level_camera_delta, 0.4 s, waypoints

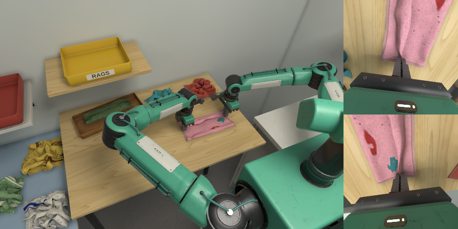R 293 897 812, 0 100 1, -39 -1 92, 2. L 68 897 717, 0 100 -1, 39 0 -92, 3. Base. Camera 921, 0 74 67, 100 -1 0

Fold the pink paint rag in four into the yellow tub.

R502509498499501500498 L500508498500500499497 B500500500
